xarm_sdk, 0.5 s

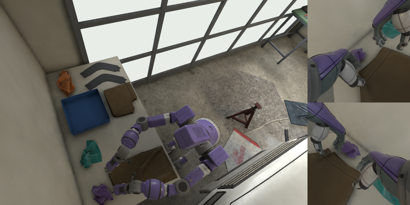R 717 -153 71, 1 6 -100, 99 10 2, 41, tips 15 19 124, 21 75 125, 4 75 126, -13 75 122. L 742 -18 62, 1 -7 -100, -93 36 -3, 41, tips 15 -19 124, 21 -75 125, 4 -75 125, -13 -76 122. Base. Camera 729 39 1469, -36 -32 -87, -83 54 15
right.set_servo_cartesian([717.2, -153.2, 71.2, 179.1, -3.6, 95.9])
right.set_gripper_position(362)
right.move_thumb(14.8, 19.0, 124.4)
right.move_index(21.0, 74.8, 125.3)
right.move_middle(3.7, 74.9, 125.5)
right.move_ring(-12.8, 75.3, 121.8)
left.set_servo_cartesian([742.1, -18.5, 61.6, -178.2, -3.7, -111.3])
left.set_gripper_position(362)
left.move_thumb(14.8, -18.8, 124.2)
left.move_index(21.0, -74.8, 125.4)
left.move_middle(3.9, -74.6, 125.1)
left.move_ring(-12.9, -76.2, 122.0)
base.move(0.0, 0.0, 0.0)

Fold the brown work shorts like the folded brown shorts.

right.set_servo_cartesian([735.1, -150.8, 28.5, 178.0, -3.6, 93.9])
right.set_gripper_position(364)
right.move_thumb(14.9, 19.1, 124.4)
right.move_index(21.0, 74.3, 125.3)
right.move_ring(-12.7, 74.7, 121.8)
left.set_servo_cartesian([747.1, -23.9, 26.0, -178.6, -4.3, -106.4])
left.set_gripper_position(367)
left.move_thumb(14.5, -19.0, 124.3)
left.move_index(21.1, -75.1, 126.0)
left.move_middle(3.8, -75.0, 125.1)
base.move(0.0, -0.1, 0.0)
